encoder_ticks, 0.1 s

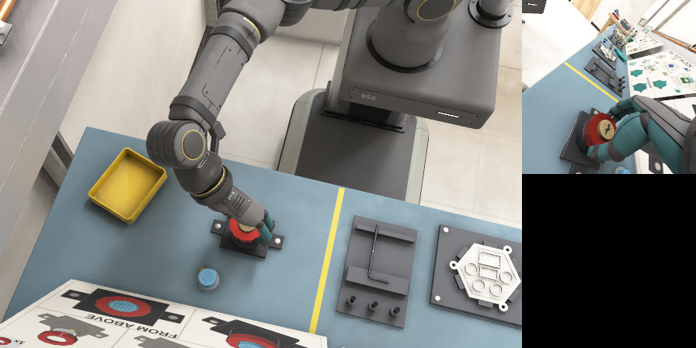R joints 67 76 80 59 -36 83 -84, 514 -201 52, 1 0 -100, 32 95 0, 48, tips 14 9 105, 18 70 105, 3 69 105. Torso joints 480. Base. Camera 815 -124 929, -41 -8 -91, -24 97 2
2813,2914,2955,2722,1635,2993,1092,48,14,9,105,18,70,105,3,69,105,480,0,0,2048

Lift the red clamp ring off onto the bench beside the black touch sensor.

2714,2938,2946,2568,1628,3136,945,33,14,28,102,17,56,103,3,62,104,480,0,0,2048
